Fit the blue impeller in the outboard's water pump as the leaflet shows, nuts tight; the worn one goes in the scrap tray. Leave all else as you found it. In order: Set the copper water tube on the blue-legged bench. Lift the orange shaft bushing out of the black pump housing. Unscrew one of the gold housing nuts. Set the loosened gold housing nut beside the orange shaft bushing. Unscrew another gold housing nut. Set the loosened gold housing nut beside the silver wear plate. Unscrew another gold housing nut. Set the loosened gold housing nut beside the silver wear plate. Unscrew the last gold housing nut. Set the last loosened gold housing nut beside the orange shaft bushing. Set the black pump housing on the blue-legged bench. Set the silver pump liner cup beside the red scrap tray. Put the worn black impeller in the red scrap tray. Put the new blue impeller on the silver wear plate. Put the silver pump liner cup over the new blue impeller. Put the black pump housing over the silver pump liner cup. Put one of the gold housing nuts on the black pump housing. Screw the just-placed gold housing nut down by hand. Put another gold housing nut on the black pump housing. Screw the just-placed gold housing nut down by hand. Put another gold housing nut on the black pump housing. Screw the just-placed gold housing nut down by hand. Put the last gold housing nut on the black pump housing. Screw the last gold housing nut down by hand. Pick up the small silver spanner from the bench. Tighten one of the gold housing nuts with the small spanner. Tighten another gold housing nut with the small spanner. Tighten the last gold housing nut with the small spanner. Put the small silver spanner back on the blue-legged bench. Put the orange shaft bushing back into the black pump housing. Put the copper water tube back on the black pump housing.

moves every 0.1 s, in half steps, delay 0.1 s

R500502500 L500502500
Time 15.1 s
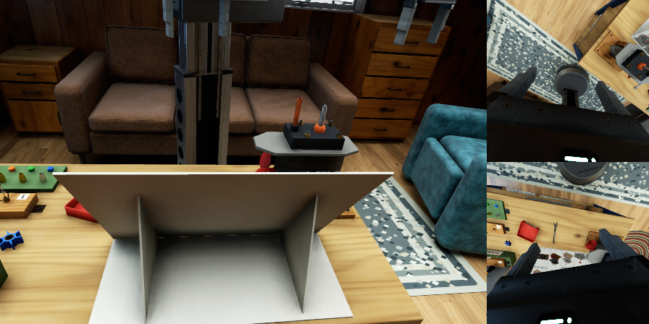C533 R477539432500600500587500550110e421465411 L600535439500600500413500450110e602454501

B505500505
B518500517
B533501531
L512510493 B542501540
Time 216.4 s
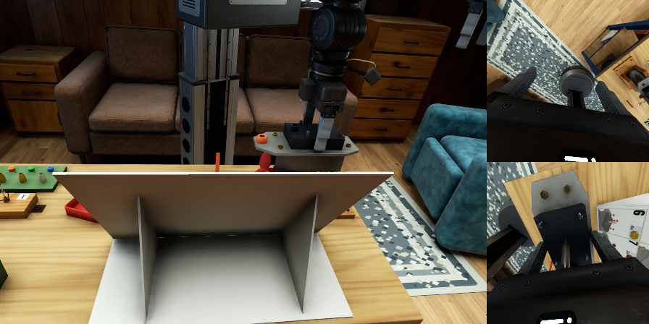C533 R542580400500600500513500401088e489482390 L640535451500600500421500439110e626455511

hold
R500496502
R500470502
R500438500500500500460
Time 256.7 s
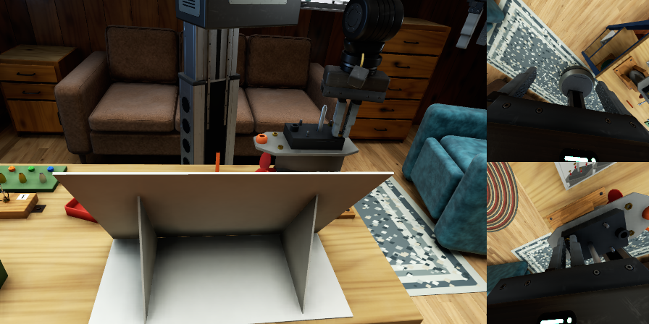C533 R555574395500600500405500530010e497484394 L640535451500600500421500439110e626455511

R500504500500624500500e502496502
R500504500502624500500e500498500
R500504500500624500500e500490502
R500504500500624500500e498494500
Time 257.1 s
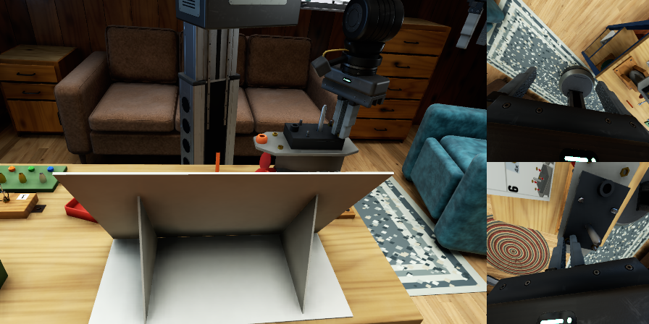C533 R555574395500600500460500592010e497484394 L640535451500600500421500439110e626455511

R498504500500624500500e498494500
R498504500502618500510
R498504500502576500508
R500504500500532500500
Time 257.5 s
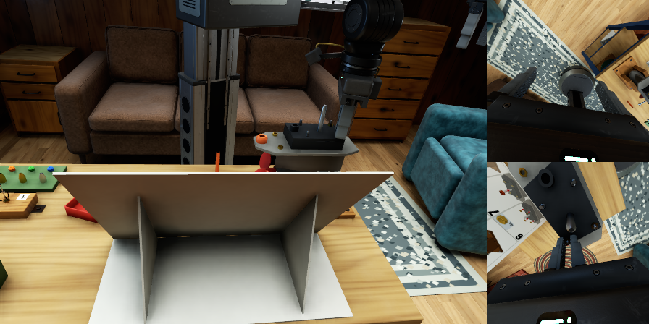C533 R555574395500600500532500595020e497486393 L640535451500600500421500439110e626455511

hold
R500502502500492500500
R500502502500452500500e500480504
R500500500500408500500
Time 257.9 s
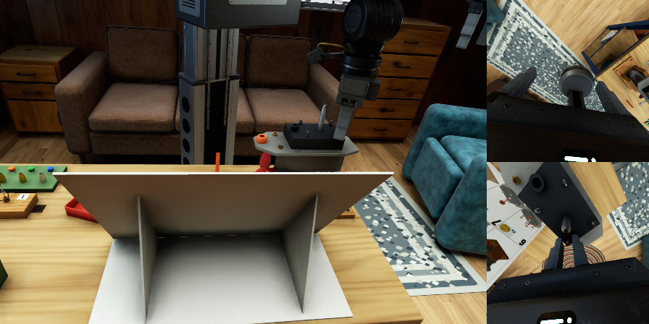C533 R555575395500600500524500597018e497485394 L640535451500600500421500439110e626455511

R498500500500380500500
R498502500500372500500e507466512
R500502500500372500500
R500500500500372500500
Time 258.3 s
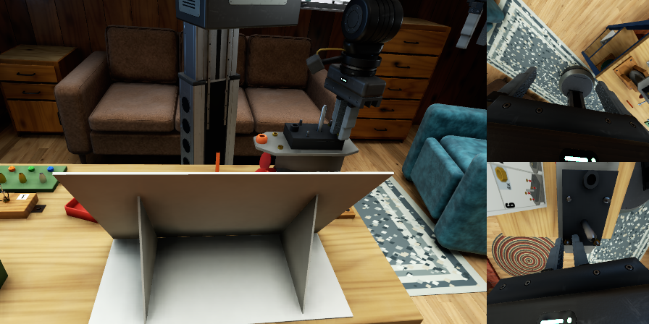C533 R554574395500600500443500582018e499479396 L640535451500600500421500439110e626455511

R500500500500374500500
R500502500500374500500
R498502500500372500500e503480508
R498502500500372500500e498490502
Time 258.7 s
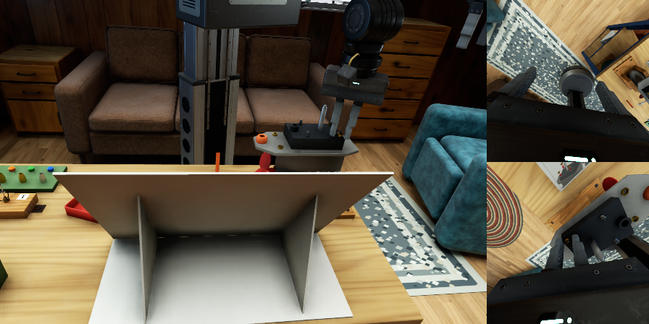C533 R554574395500600500400500510018e500475398 L640535451500600500421500439110e626455511

R500502500500374500500e498496500
R500502500500374500500e500494502
R500502500500372500500e498494500
R500500500500372500500e498494500
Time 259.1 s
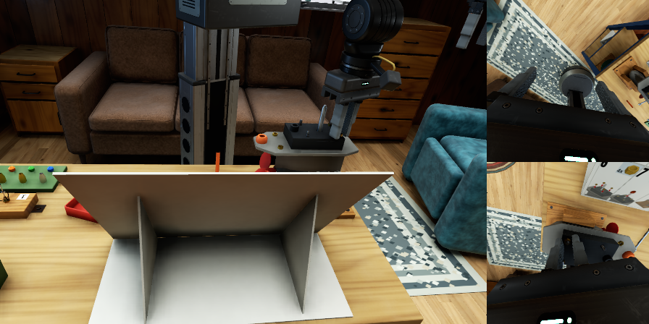C533 R554574395499600500421500438018e500475398 L640535451500600500421500439110e626455511

R500502500500372500500e498496500
R500502500500374500500e496494500
R500502500500374500500
R500500500502372500500e496492500
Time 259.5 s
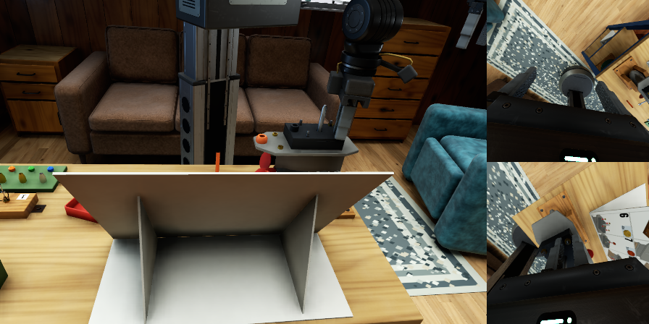C533 R554574395500600500508500400018e500475398 L640535451500600500421500439110e626455511

R500502500500374500500e494498496
R500502500500374500500e496502496
R500502500500374500500e498496500
R500502500502374500500
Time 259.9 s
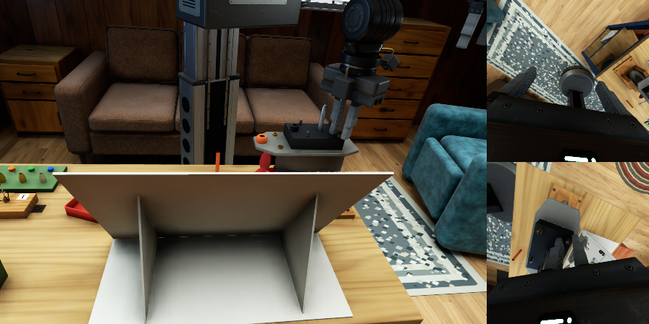C533 R554574395500600500582500442018e500475398 L640535451500600500421500439110e626455511

R500502500500374500500
R500500502500382500483
R500500502500422500500
R500502500500466500500
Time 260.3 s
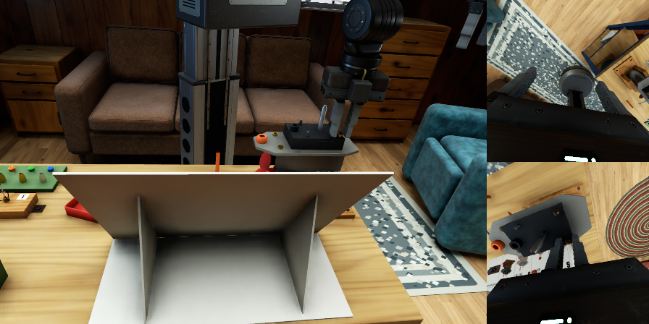C533 R555574395500600500600500510018e501472400 L640535451500600500421500439110e626455511

hold
hold
hold
R500502500500510500500
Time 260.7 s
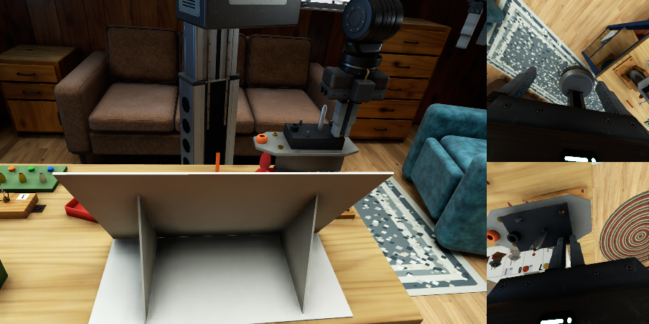C533 R555574395500600500599500517010e501471400 L640535451500600500421500439110e626455511

R500502500500550500500
R500502500500594500500
R500502500500620500500
R498502500500624500500
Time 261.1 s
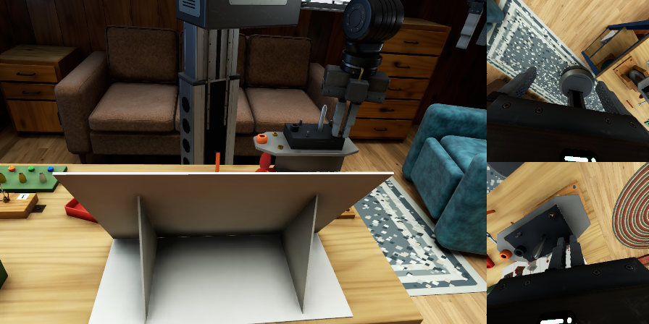C533 R555574395500600500594500465010e500475398 L640535451500600500421500439110e626455511

R498502500500626500500
R498502500500626500500
R498502500500626500500
R498504500500628500500
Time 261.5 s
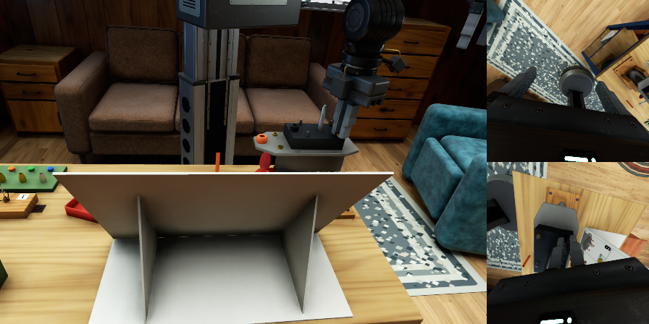C533 R555574395500600500544500410010e499479396 L640535451500600500421500439110e626455511

R498504500500628500500
R498504500500628500500e496506496
R498504500500628500500
R498504500500626500500e502494502
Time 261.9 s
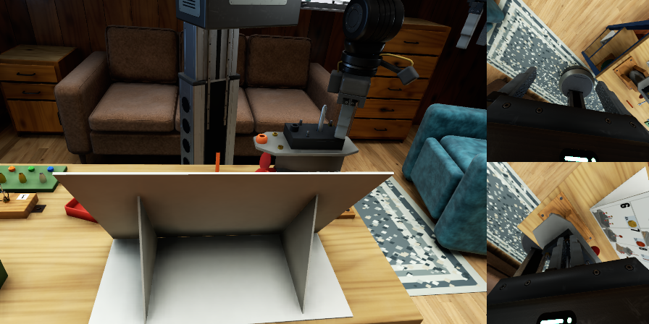C533 R555574395500600500459500409010e497484394 L640535451500600500421500439110e626455511

R498502500500626500500
R498504502500626502500e502488504
R498504502500626502500
R498504502500626502500e500492502
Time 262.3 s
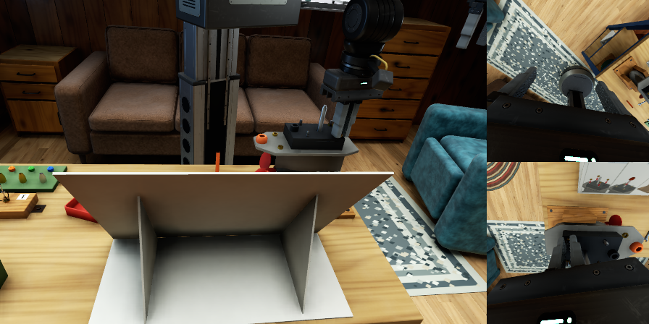C533 R555574395500600500401500483010e497484394 L640535451500600500421500439110e626455511

R498504502500628500500e500490502
R498502502500626500500e500490502
R498502502500626500500e500498500
R500502502502626500500e500500500
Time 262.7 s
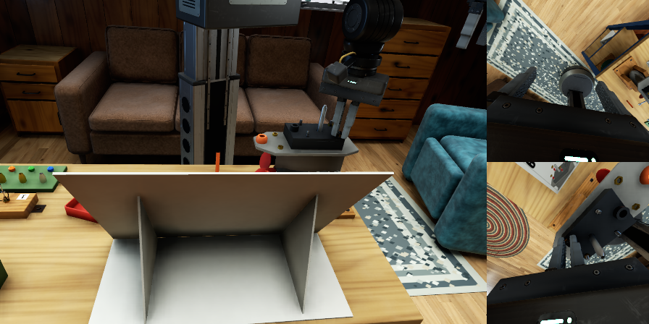C533 R554574395500600500424500565010e497484394 L640535451500600500421500439110e626455511

R500502502502626500500e498494500
R500502502500626500500e500500500
R500502500500626500500e498494500
R500502500500620500510e498494500
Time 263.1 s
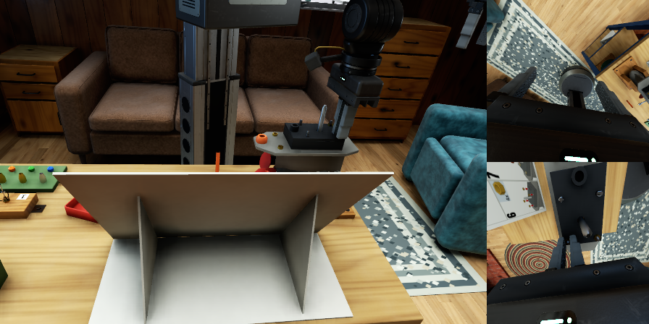C533 R554574395500600500489500599010e497484394 L640535451500600500421500439110e626455511

R500502500500580500508
R500502500500534500500
hold
hold
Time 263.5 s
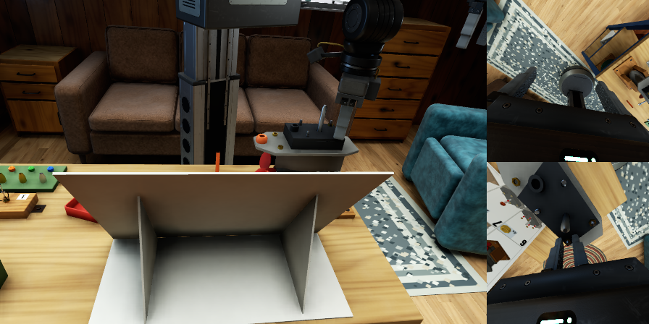C533 R554574395500600500535500594018e497485394 L640535451500600500421500439110e626455511

hold
R500502502500452500500
R500502500500402500500
R500502500500374500500e505468510
R500502500500372500500
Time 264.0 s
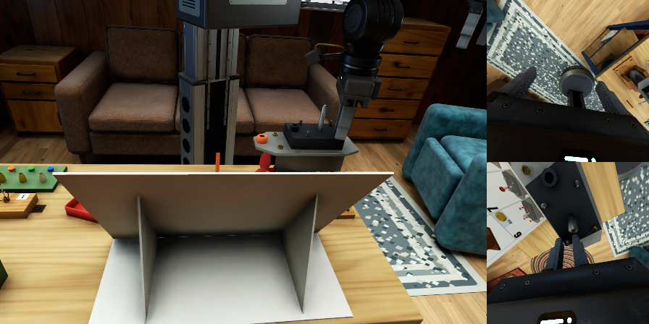C533 R555574395500600500505500600018e498483394 L640535451500600500421500439110e626455511

R500502500500374500500
R500500500500374500500e509464515
R498502500500374500500
R498500500500372500500e505476510
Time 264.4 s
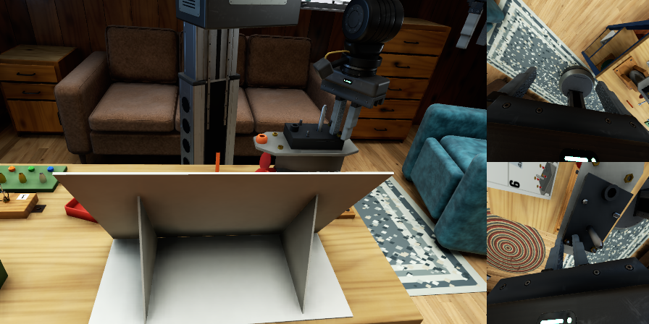C533 R555574395500600500427500569018e499478397 L640535451500600500421500439110e626455511

R500502502500374500500e500488504
R500502500500374500500e500494502
R500502500500372500500e498496500
R500502500500372500500e498494500
